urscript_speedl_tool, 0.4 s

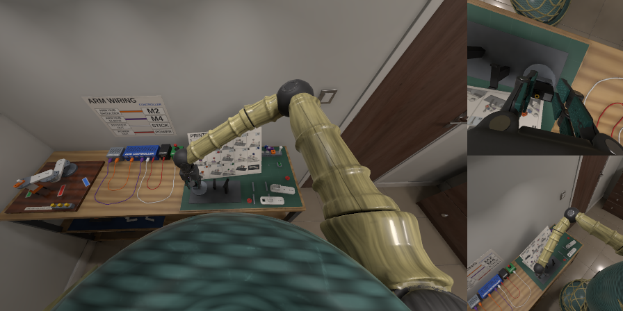R -214 768 396, -1 100 0, -100 -1 -3, 39. Head 4 52. Camera 883, 0 79 61, 100 0 0

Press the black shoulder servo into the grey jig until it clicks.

speedl(in_tool([-0.006, -0.004, 0.021, 0.04, 0.01, -0.01]), a=5)
rq_move(189)
set_head([0.00, 0.00])
